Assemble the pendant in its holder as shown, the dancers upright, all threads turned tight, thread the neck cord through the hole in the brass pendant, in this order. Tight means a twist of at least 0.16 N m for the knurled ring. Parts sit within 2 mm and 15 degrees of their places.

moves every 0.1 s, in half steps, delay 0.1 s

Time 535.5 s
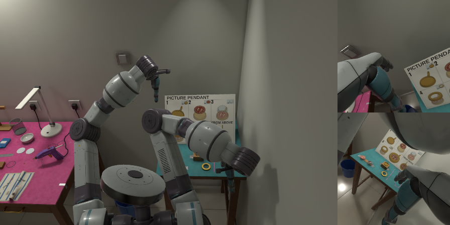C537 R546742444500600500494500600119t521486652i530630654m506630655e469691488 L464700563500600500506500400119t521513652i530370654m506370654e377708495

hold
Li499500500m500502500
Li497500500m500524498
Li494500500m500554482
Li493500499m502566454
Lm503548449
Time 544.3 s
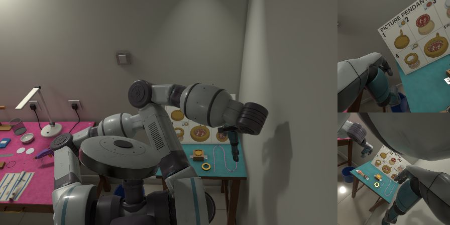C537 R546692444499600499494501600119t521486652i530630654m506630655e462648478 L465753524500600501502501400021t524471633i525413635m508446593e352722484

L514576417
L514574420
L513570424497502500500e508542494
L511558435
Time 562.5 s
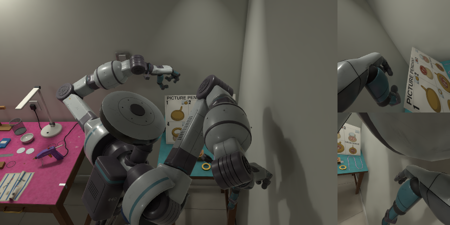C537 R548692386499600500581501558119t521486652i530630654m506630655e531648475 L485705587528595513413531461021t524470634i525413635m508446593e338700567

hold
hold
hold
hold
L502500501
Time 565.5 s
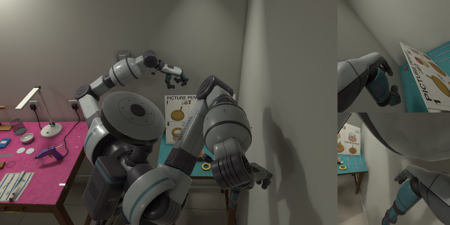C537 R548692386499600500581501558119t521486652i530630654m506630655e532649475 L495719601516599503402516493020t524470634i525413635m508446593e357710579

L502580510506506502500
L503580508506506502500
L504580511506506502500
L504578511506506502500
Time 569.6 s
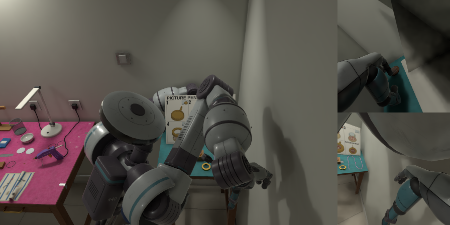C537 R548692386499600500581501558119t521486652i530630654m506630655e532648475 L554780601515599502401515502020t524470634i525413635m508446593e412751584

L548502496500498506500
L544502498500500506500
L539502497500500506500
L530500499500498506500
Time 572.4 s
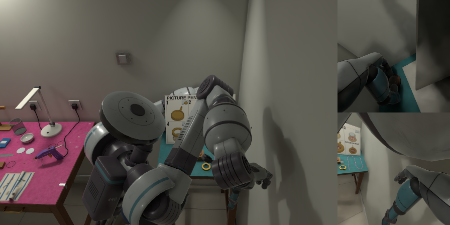C537 R548692386499600500581501558119t521486652i530630654m506630655e532649475 L571786599501600499400501500016t525467634i526416635m508446593e436752581

Lt500499498i500503499m500500496
L500504500
L500500500t500497499i500503499m500500496
L498494499m500500496
L497486500t500497499m500500496
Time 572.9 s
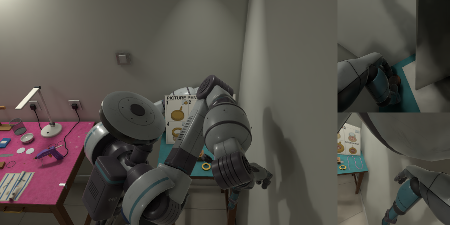C537 R548692386499600500581501558119t521486652i530630654m506630655e532649475 L571786599500600499400500500017t525468633i526416635m508446589e436752581

L494478500501500496500m500500496
L492476501502500491500
L487480500504502490500m500500497
L487484502502502491500t499498500i500502500m500499499
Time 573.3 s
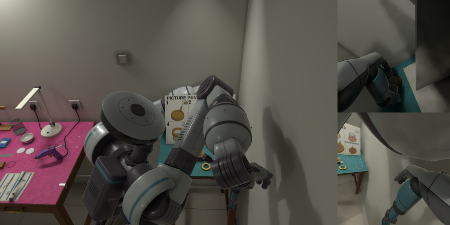C537 R548692386499600500581501558119t521486652i530630654m506630655e532649475 L571783599502600500400502500017t525468633i526416635m508446584e433751582

L493492502502502494500m500500501
L499498502500500497500
Lt500498499i500503499m500500502
hold
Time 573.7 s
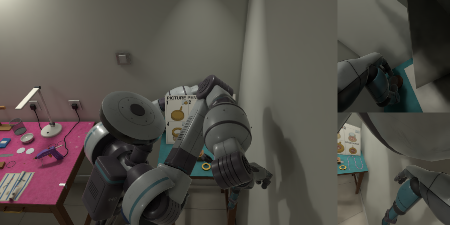C537 R548692386499600500581501558119t521486652i530630654m506630655e532649475 L569780599507600502400507501017t524468634i525416635m508445584e430751582

hold
L492500501501500498500
L482500500501500496500
L465500501500500494500e451498508
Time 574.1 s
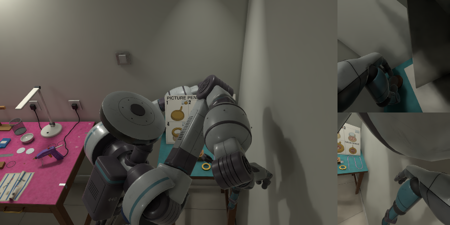C537 R548692386499600500581501558119t521486652i530630654m506630655e532649475 L568780599508600502400508501017t524468633i525416635m508445585e429752582

L451500502499502492500
L441500504502502491500
L436500503502502491500
L432496505t501497499
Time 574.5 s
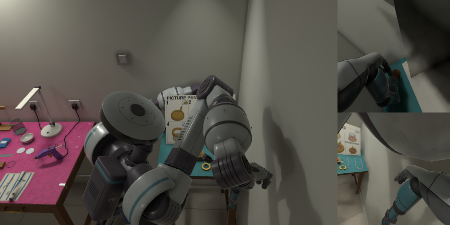C537 R548692386499600500581501558119t521486652i530630654m506630655e532649475 L558780600514599503401514502017t524468633i525416635m508445585e417752584

L430494508501502496500
L428492510504502498500m500500499
L428490510504502501500
L429486512503504505500t500496499i500504499m500500498
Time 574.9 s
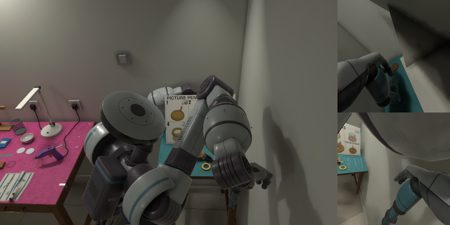C537 R548692386499600500581501558119t521486652i530630654m506630655e532649475 L544779602516599505401516503017t525468633i525416635m508445584e401750584

L430488514502504507500t500497499
L430488514503504508500
L429492515506502508500m500500499
L429496515508502507500i500503498
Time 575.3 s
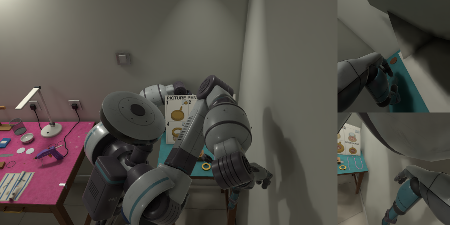C537 R548692386499600500581501558119t521486652i530630654m506630655e532649475 L532777604513599507401513506017t525468634i525417636m508445583e389744585

L429500515506502505500m500500501
L427500514506502505500i500503499e433452492
L426498513506502502500t500498499m500500502
L425500507
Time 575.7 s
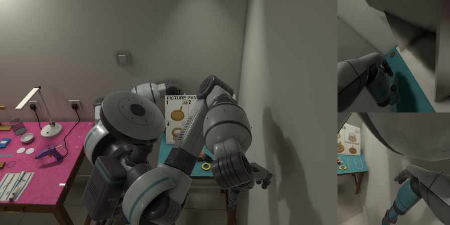C537 R548692386499600500581501558119t521486652i530630654m506630655e532649475 L515776608509599513401508507017t525468633i525417635m508445583e376736583

L426500503503502497500
L431492504
L436482500500500497500
L454458498497498497500
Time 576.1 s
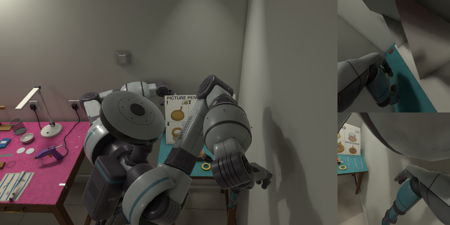C537 R548692386499600500581501558119t521486652i530630654m506630655e532648475 L501775609511598515401510509017t525468633i525417635m508445584e360723580

L472434492494496498500
L488410490493494496500
L493402486491492498500
L495396488491492498500
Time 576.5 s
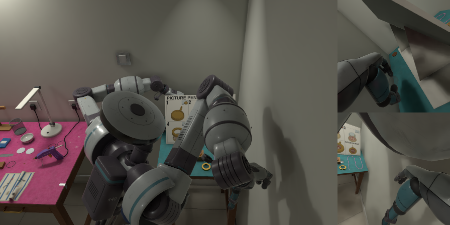C537 R548692386499600500581501558119t521486652i530630654m506630655e532648475 L496761607513598513401513505017t525468633i525417635m508445584e353712577

L495398488491492498500
L496396489491494498500
L498398487491494498500
L496398486491492498500
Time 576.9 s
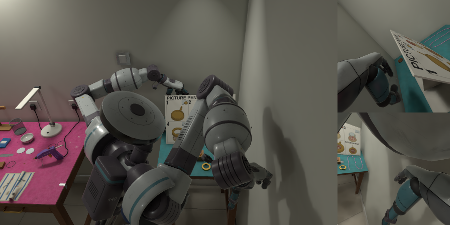C537 R548692386499600500581501558119t521486652i530630654m506630655e532648475 L495743605514599508401514500017t525468633i525417635m508445584e352709577

L496400483493490496500
L495402475494486495500t500497499
L493410465495480493500
L491422452497474492500t500498500
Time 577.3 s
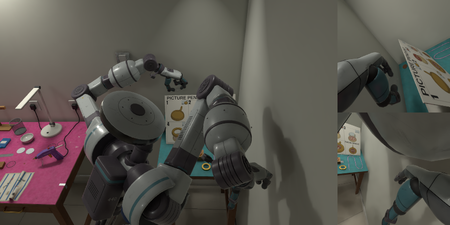C537 R548692386499600500581501558119t521486652i530630654m506630655e532648475 L494720600517598504402517490017t525468633i525417635m508445584e354709578

L492432445498470487500m500500501
L494450452499476489500
L496464468501484493500t500496499
L499486486500492497500i501504498m500500499
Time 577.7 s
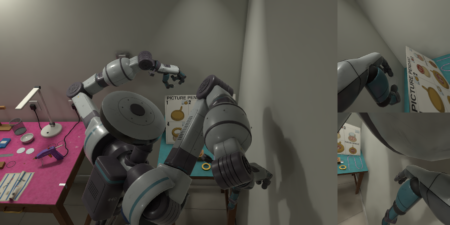C537 R548692386499600500581501558119t521486652i530630654m506630655e532648475 L492708590523597507407524473017t525468634i526417635m508445585e349703575

Lm500500498
Lm500500497
Lt500497499i500503499m500500499
L498498499
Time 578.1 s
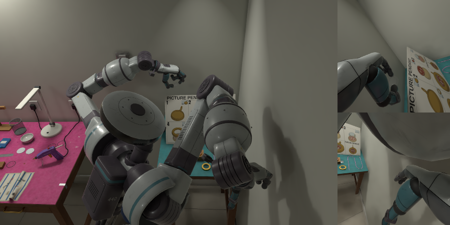C537 R548692386499600500581501558119t521486652i530630654m506630655e532648475 L493707590523597507408524470017t525468634i526417635m508445583e349702575

Lm500500501
hold
L503500500
L506500500 B500500502
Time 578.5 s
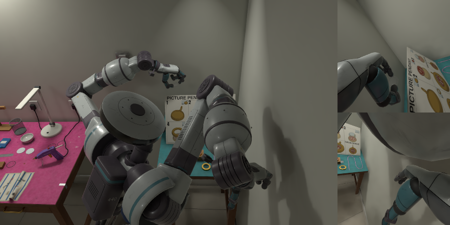C537 R548692386499600500581501558119t521486652i530630654m506630655e532648475 L492706589523597507408524471017t525468634i526417635m508445583e349702575

L508500499 B499499503
L511500499500502500500 B499498505
L514500499 B498498506
L520500499500504500500e530524518 B498498507
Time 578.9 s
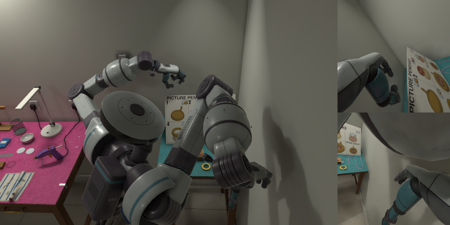C537 R548692387499600500581501559119t521486652i530630654m506630655e531648475 L493706589523597507408524470017t525468634i526417635m508445583e350705576

L521500500e537524519 B498498508
L524500500500504500500 B498497510
L528500498500504500500 B497497511
L531502498500506500500 B497497512
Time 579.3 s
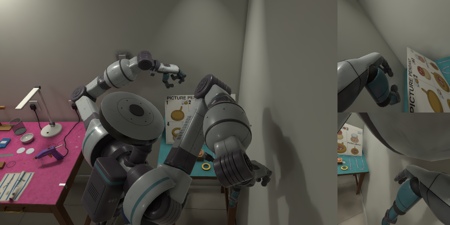C537 R549692388499600500579501561119t521486652i530630654m506630655e530649476 L493706590523597507408524470017t525468634i526417635m508445583e353710576

L532500496500506500500 B497496513
L535500496502506501500 B496496515
L539500497500506500500 B496495516
L542500497500506500500 B496495517
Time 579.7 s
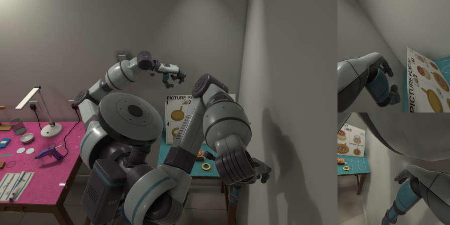C537 R550692391499600500577501564119t521486652i530630654m506630655e527649478 L493707589523597507407524471017t525468634i526417635m508445583e356716576

L542500497500506500500 B496495518
L548500494502508501500 B495495519
L549500498500508500500 B495495520
L551500496500508500500 B494494521
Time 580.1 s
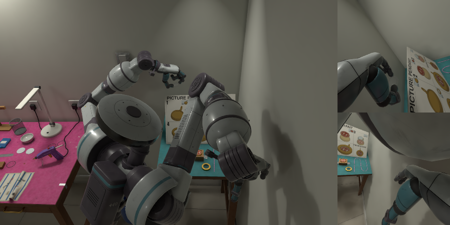C537 R550692395499600500574501568119t521486652i530630654m506630655e524649481 L493707590523597507407524471017t525468634i526417635m508445583e360722575

L554500496501508498500 B494494522
L555500495501508498500 B494493522
L558498494500508500500 B495493523
L561500494500510500500 B494493524
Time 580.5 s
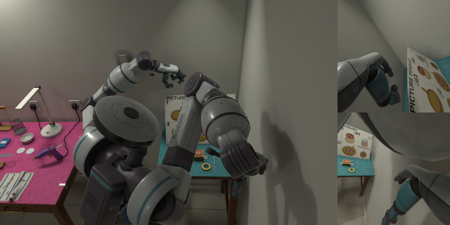C537 R551692399499600500569501572119t521486652i530630654m506630655e519649483 L492706590523597507408524470017t525468634i526417635m508445583e362726572

L562502495500510500500 B494493525
L559502496501510498500 B494493525
L561500494501510498500 B494493525
L563498494501510498500 B493493526
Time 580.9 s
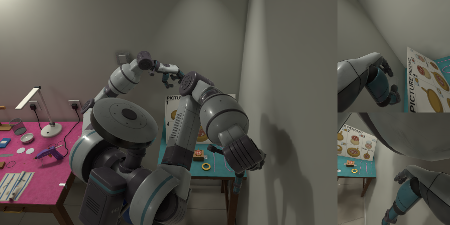C537 R552692404499600500564501577119t521486652i530630654m506630655e514649486 L492707590523597507408524471017t525468634i526417635m508445583e365728568

L566500494500510500500 B493492526
L566500494500510500500e561498515 B493492527
L566498494500510500500 B494492527
L566500494500510500500 B494493527
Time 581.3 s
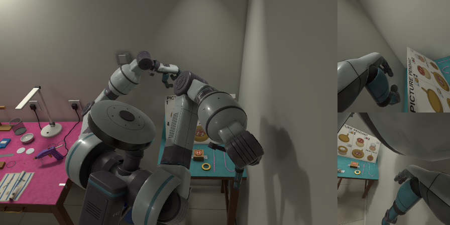C537 R552692410499600500558501581119t521486652i530630654m506630655e509649488 L492707590523597507408524470017t525468634i526417635m508445583e367729563

L565500495501510498500 B493492527
L568502495501510498500 B493492527
L566498494501510498500 B493492527
L567498492500510500500 B494493527
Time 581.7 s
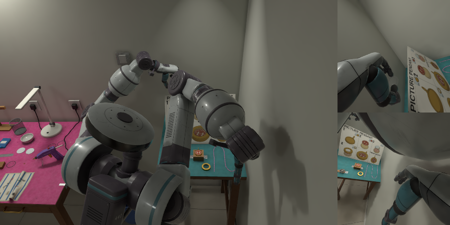C537 R552692415499600500553501585119t521486652i530630654m506630655e503649490 L492707590523597507408524470017t525468634i526417635m508445583e368729558

L565502495500510500500 B493493527
L564502497500510500500 B493492527
L562500495501510498500 B493492526
L563498494501510498500 B494492526
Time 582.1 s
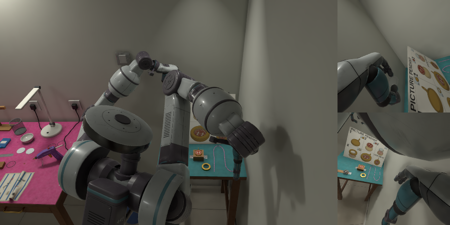C537 R551692420499600500546501589119t521486652i530630654m506630655e496649492 L491707590523597507408524470017t525468634i526417635m508445583e369729552

L563500494500510500500 B494493525
L562500495500510500500e550488509 B494493525
L559500496501510498500 B494493524
L556500496501510498500 B494493524
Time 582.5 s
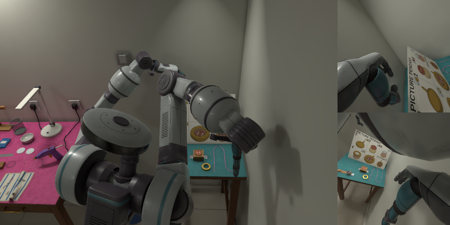C537 R550692426499600500539501592119t521486652i530630654m506630655e491649493 L491706590523597507408524470017t525468634i526417635m508445583e371728546

L556502493500508500500 B494494523
L554500496500508500500 B495494522
L552500498501508498500 B495494521
L549500498501508498500 B495494520
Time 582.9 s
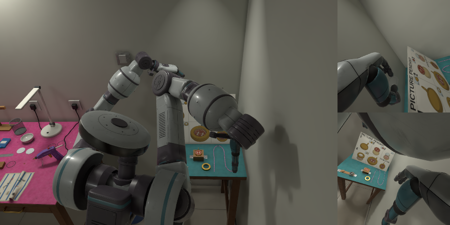C537 R549692431499600500533501594119t521486652i530630654m506630655e485649494 L491706590523597507408524470017t525468634i526417635m508445583e371726541

L548500496500508500500 B495495520
L545498497500506500500 B495495519
L542500497500506500500 B495495518
L539500497500506500500 B496495516
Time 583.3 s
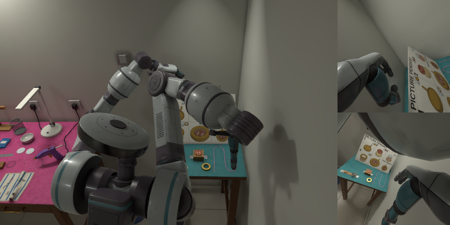C537 R548692434499600500529501596119t521486652i530630654m506630655e480649494 L491706590523597507408524470017t525468634i526417635m508445583e373725537

L539500497500506500500 B496495515
L535500499501506498500 B497496514
L531500498 B497496513
L525498498500504500500 B497497512
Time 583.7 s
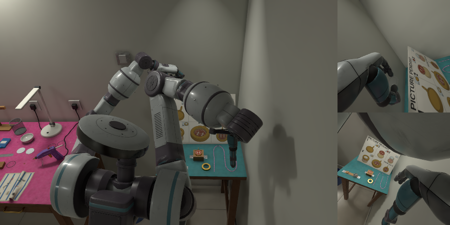C537 R547692437499600500524501597119t521486652i530630654m506630655e477649494 L491706590523597507408524470017t525468634i526417635m508445583e374724533

L524500500500504500500 B497497511
L524500497500504500500 B498498509
L520502499500504500500 B498498508
L516502500 B498498506
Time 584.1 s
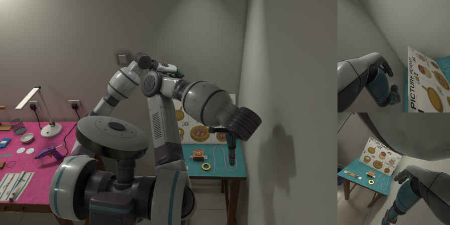C537 R546692439499600500521501598119t521486652i530630654m506630655e474649494 L490706590523597507408524469017t525468634i526417635m508445583e375724530

L513500500 B498498505
L510498498 B499499504
L507500498
L503500500500502500500e499492502
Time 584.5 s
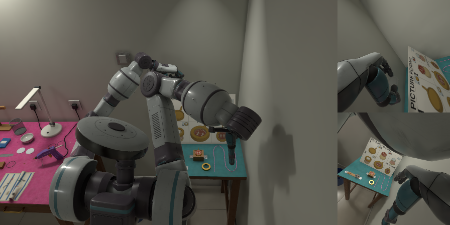C537 R546692440499600500520501598119t521486652i530630654m506630655e473649494 L490706590523597507408524469017t525468634i526417635m508445583e375723529

hold
hold
L500500500
hold
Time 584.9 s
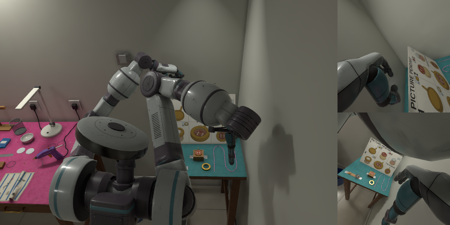C537 R546692440499600500520501598119t521486652i530630654m506630655e473649494 L490706591523597507408524470017t525468634i526417635m508445583e375722529

hold
L503506487499498502500
L509512471500496503500
L519522445499490504500
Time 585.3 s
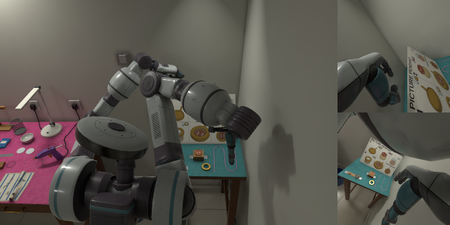C537 R546692440499600500520501598119t521486652i530630654m506630655e473649494 L491707589522597507408523469017t525468634i526417635m508445583e375722529

L527530423498486509500t500496498
L533538404496484510500t500495498m500500499
L535542395496484510500m500500498
L533548394495482509500i501504498
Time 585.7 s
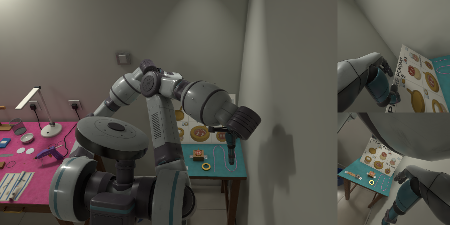C537 R546692440499600500520501598119t521486652i530630654m506630655e473649494 L496713573517598508410518460017t525468634i526417635m508445583e373726528

L532554398495482509500e507516498
L530564407495484509500
L529574414493484508500
L528584421493484508500
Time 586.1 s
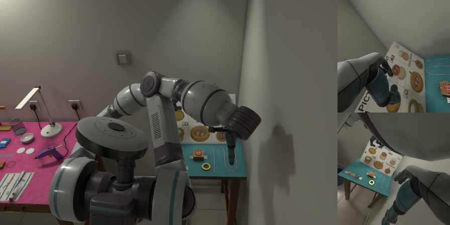C537 R546692440499600500520501598119t521486652i530630654m506630655e473649494 L502725553510599507415512448017t525468634i526417635m508445582e374730528

L527590426495486506500
L526592427496486507500
L523594427495486506500e523544488
L524592426496486505500e525544487
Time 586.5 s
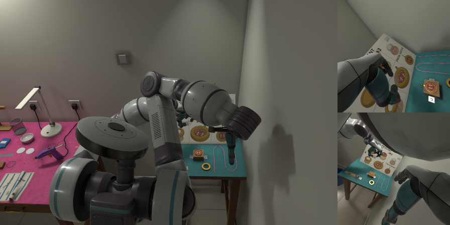C537 R546692440499600499520501598119t521486652i530630654m506630655e473649494 L507743538505600504421506439017t525468634i526417635m508445582e378739526

L526592427496486505500e529546485
L525586432496486505500
L521578439495486506500
L516558453496490505500
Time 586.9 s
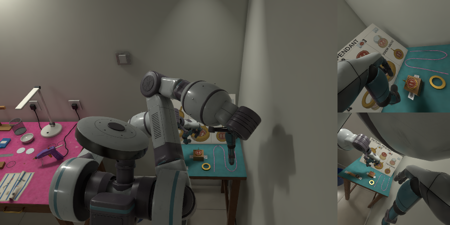C537 R546692440499600500520501598119t521486652i530630654m506630655e473649494 L511759525502600502426503432017t525468634i526417635m508445582e384749523

L511536469497494503500
L505518485
hold
hold
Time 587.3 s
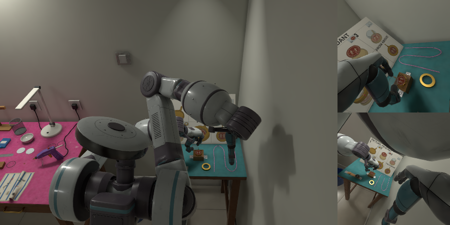C537 R546692440499600500520501598119t521486652i530630654m506630655e473649494 L513768518500600500430500429017t525468634i526417635m508445582e388754521

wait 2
L503504500
L507510498
L513520498
L518526497501500498500
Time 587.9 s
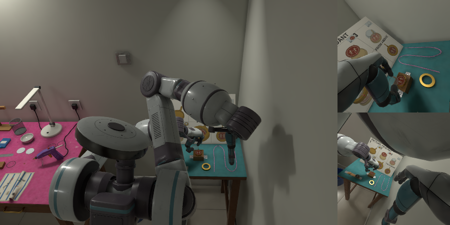C537 R546692440499600500520501598119t521486652i530630654m506630655e473649494 L514769518500600499430500429017t525468634i526417635m508445582e388755520

L521528497500500497500
L518526497
L511522499e503506497
L506518500
